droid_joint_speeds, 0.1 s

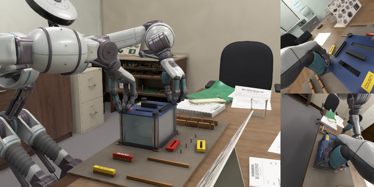R joints 145 60 -104 126 107 -52 -13, 587 -114 916, -1 -1 -100, 27 96 -1, 16, tips 21 39 153, 34 76 154, 8 75 154. L joints 145 47 -105 117 73 -58 50, 725 76 916, 0 2 -100, -89 46 1, 14, tips 23 -40 154, 34 -75 155, 8 -76 154. Torso joints 274. Base. Camera 1177 -1154 1223, -43 88 -21, 90 44 -1

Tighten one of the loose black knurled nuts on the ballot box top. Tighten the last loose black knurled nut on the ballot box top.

[0.17, 0.07, -0.21, 0.35, -1.18, 0.03, 2.00, 0.99, 0.000, 0.000, 0.000, 0.000, 0.000, 0.000, 0.000, 0.000, 0.000, -0.13, 0.06, 0.05, -0.30, 1.03, 0.41, -1.97, 1.00, -0.017, 0.006, -0.001, 0.000, 0.000, 0.000, 0.000, 0.000, 0.000, 0.017, 0.000, 0.000, 0.00]
